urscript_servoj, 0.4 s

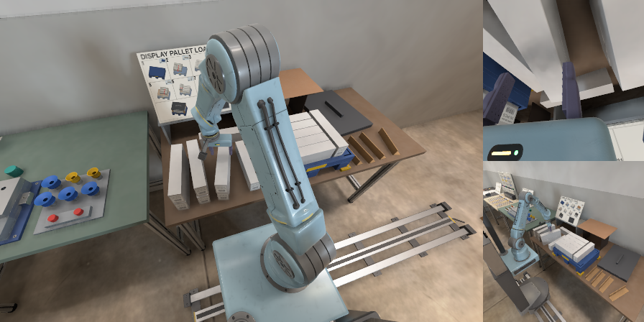R joints -18 32 -2 113 -9 40 22, 506 134 189, 0 0 -100, 29 96 0, 65. Torso joints 532. Base. Camera 11 163 771, 57 -17 -80, -29 -96 0
servoj([-0.3125, 0.5639, -0.0275, 1.9720, -0.1559, 0.7014, 0.3826])
rq_move(26)
set_torso([0.532])
set_base([0.000, 0.000, 0.0000])

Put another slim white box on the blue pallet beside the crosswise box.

servoj([-0.3072, 0.6297, -0.0241, 1.9934, -0.1243, 0.5975, 0.4039])
